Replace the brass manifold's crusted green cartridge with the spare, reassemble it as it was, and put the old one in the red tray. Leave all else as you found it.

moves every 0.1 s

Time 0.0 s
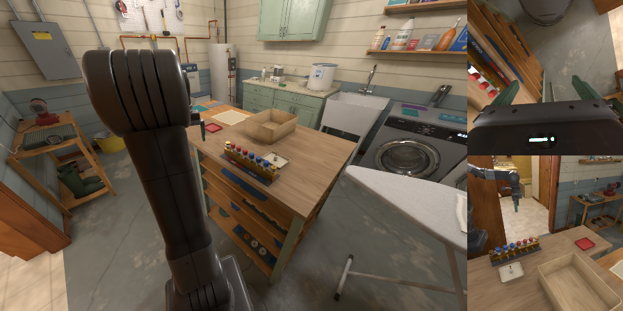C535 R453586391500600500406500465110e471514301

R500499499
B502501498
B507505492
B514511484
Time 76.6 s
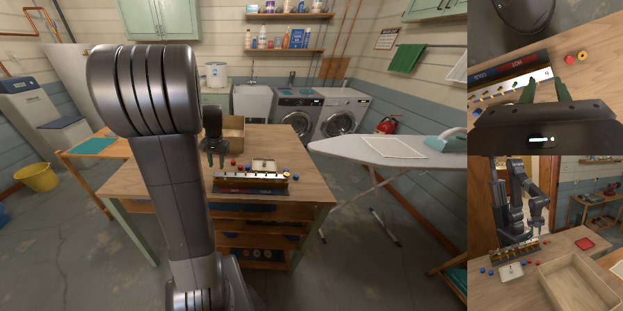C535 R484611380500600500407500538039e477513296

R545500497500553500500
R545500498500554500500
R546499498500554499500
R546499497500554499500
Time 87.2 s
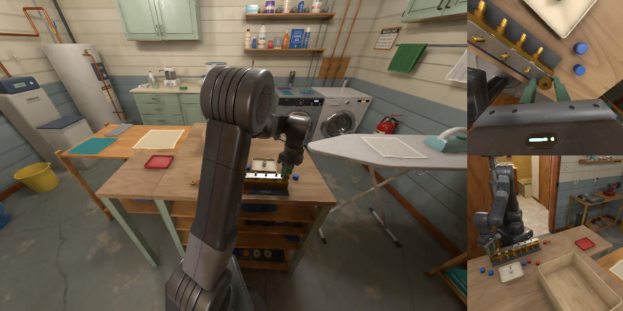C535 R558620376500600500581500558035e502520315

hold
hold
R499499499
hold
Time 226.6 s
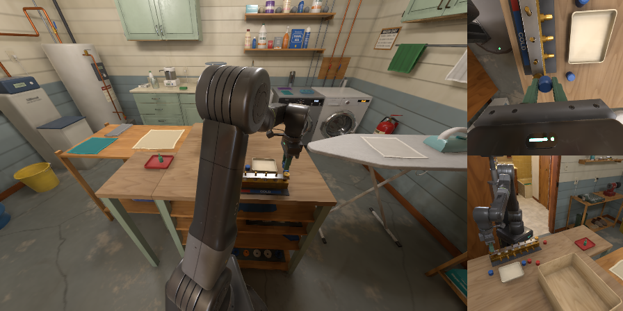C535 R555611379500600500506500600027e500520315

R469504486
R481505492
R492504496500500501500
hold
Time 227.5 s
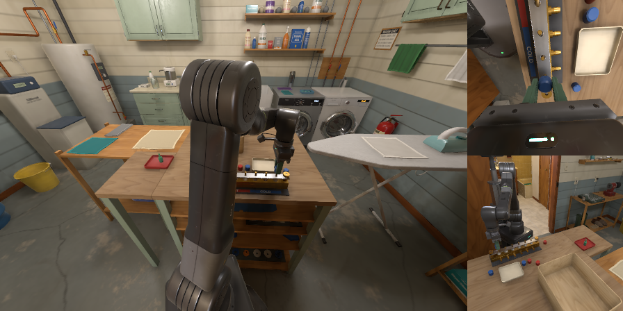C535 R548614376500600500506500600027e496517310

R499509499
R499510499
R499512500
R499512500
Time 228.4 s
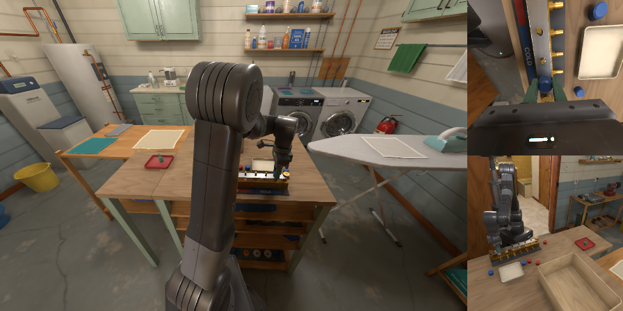C535 R548621376500600500506500600027e497518313

hold
hold
hold
hold
hold
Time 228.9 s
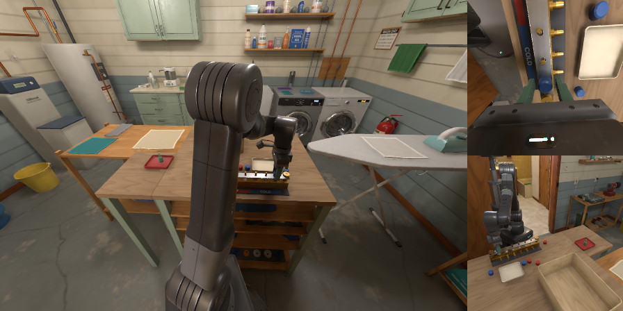C535 R548621376500600500506500600042e497518313

R499496500
R499482500
R501469502
R512475513
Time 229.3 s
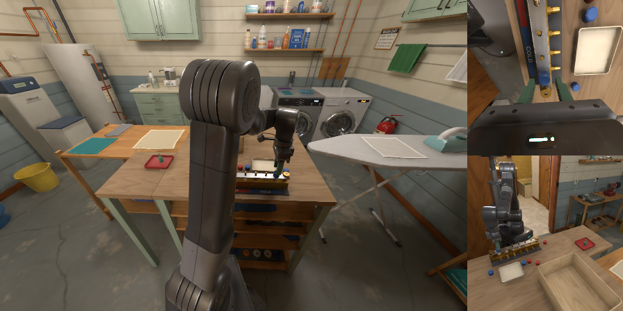C535 R549612378501600500505500600042e496517311

R523490526
R528499533500500501500
R528500534
R528503533
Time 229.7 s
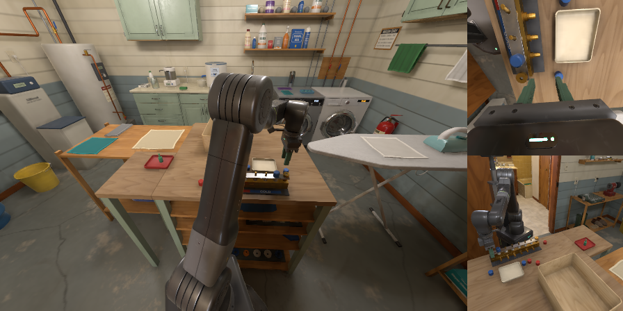C535 R561611392499600500505500600042e503523322

R525509530
R518523521
R510534511
R503534504
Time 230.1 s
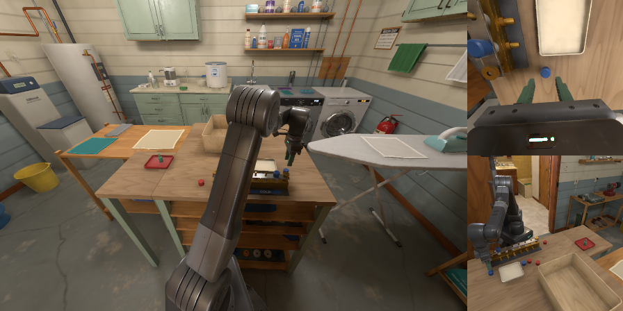C535 R568623400499600500505500600042e511532334

R500527500
R499515499
hold
hold
hold
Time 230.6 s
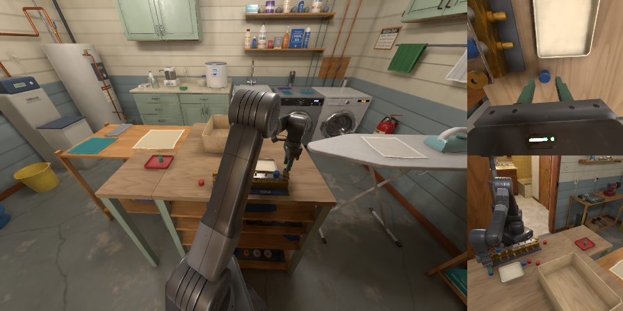C535 R568629401500600500505500600042e512534336

R500514499
R500527498500499499500
R500523498
R499511499
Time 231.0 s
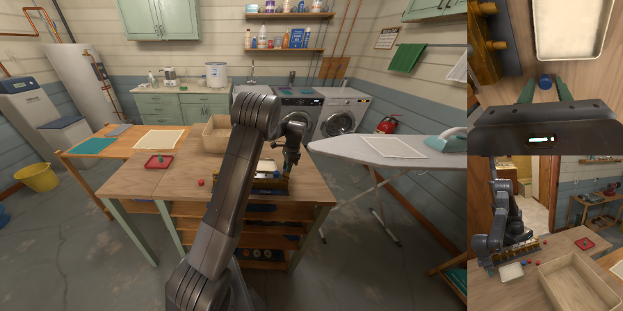C535 R568636400500600500505500600042e513536338

R499504499
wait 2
R500499499500500500460
R500499499500500500460
R499499499500500500460
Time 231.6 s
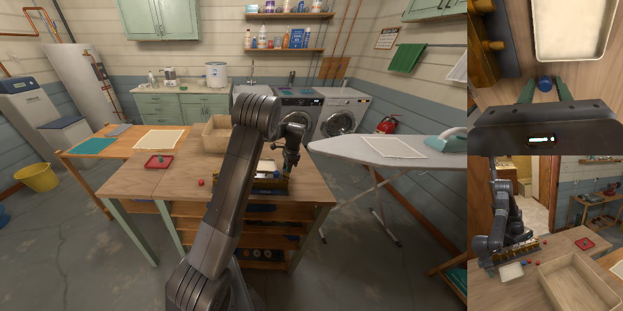C535 R568638400500600500505500600041e514536339

R499499499
R499499499500500500469
hold
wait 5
R500477499
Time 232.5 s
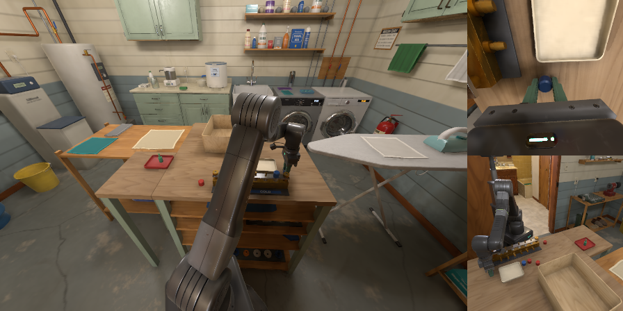C535 R568638400500600500505500600027e514536339

R499455499
R497446497
R494449495
R481461485
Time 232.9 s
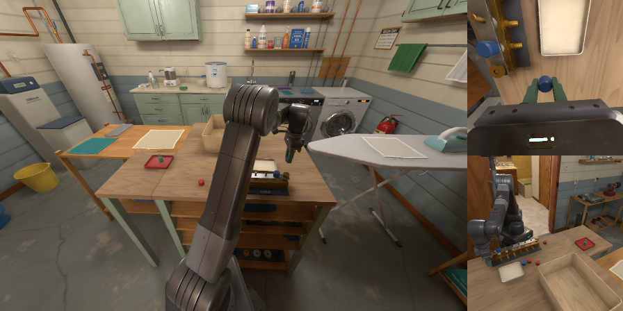C535 R566615399501600500505500600027e509530332

R466477474
R458489468
R456497467
R456500467
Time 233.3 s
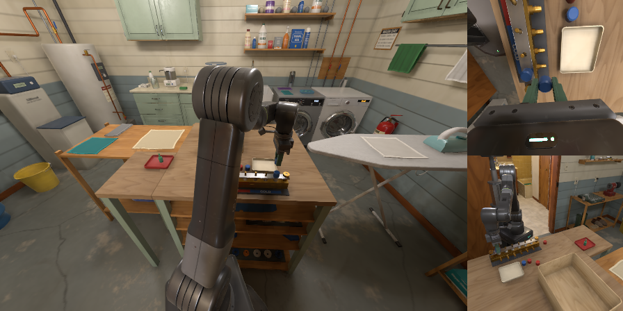C535 R550611387501600500505500600027e498520317

R458501468
R469504477
R483505487
R493504494
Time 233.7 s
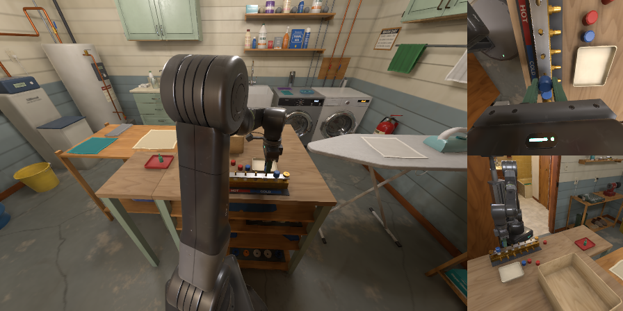C535 R537613377501600500505500600027e491515307

hold
hold
hold
R499504500
R499508500
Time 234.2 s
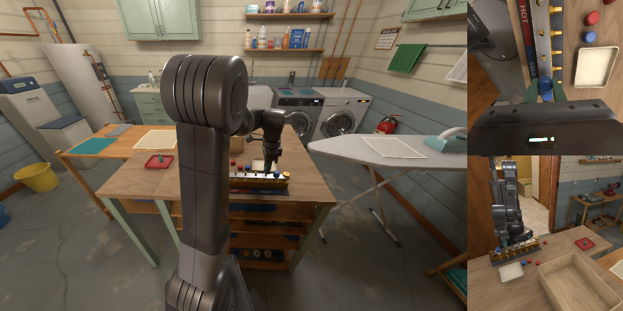C535 R536614377500600500505500600027e491516307

R499509500
R499509500
R499511500501500500500
R499512499
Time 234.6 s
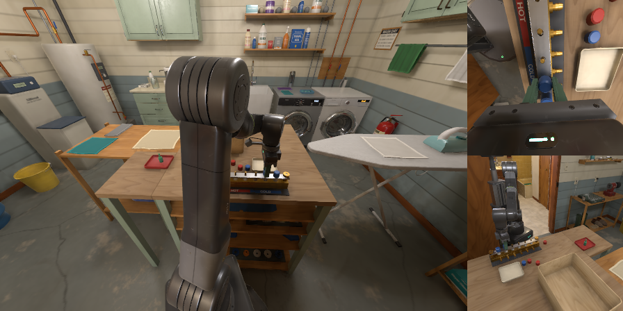C535 R536619377500600500505500600027e491516309

R499508499
hold
hold
R499499499
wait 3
R500500500500500500515
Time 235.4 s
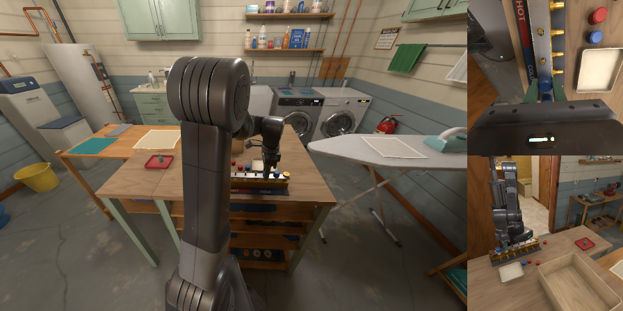C535 R536621377500600500505500600027e492516309

hold
hold
R499499499
R499499499
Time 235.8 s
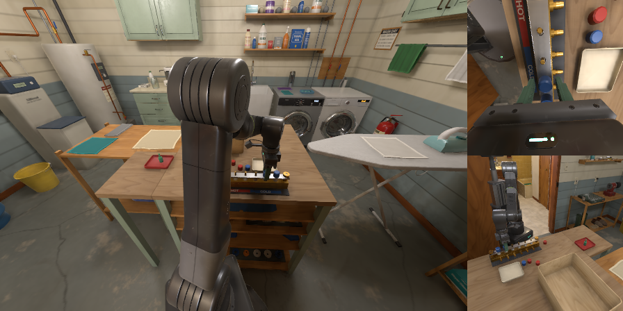C535 R536621377500600500505500600042e492516309

hold
R499493499
R499478499
R496470506
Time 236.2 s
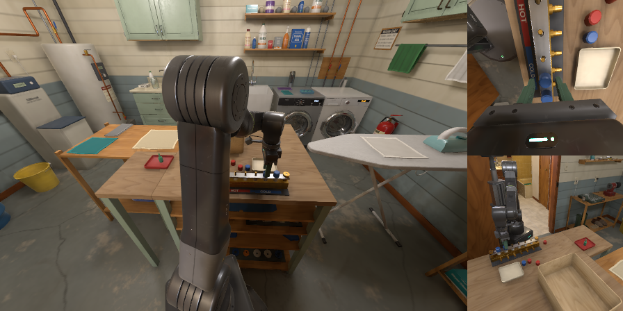C535 R536614377500600500505500600042e491516307

R486480523
R478493538
R475499543
R475501542
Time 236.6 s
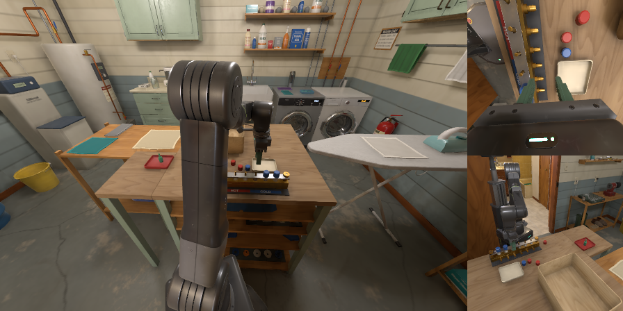C535 R527611394500600500505500600042e490518314

R476503541
R479511536
R485527524
R492537513
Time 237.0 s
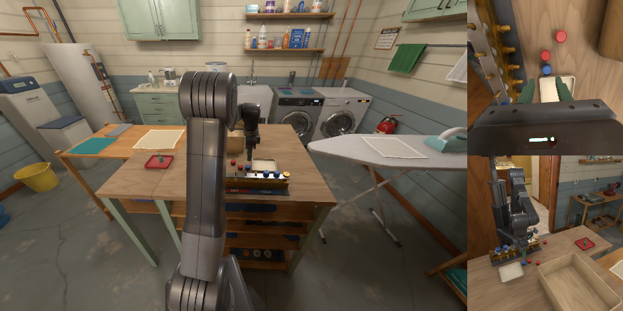C535 R519620407500600500505500600042e488523327

R497534504
R499524499
R500511498
hold
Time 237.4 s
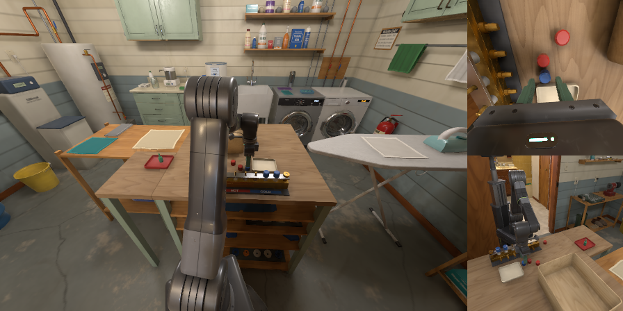C535 R519629408500600500505500600042e489526332

hold
R499498499500501500500
hold
R499505499
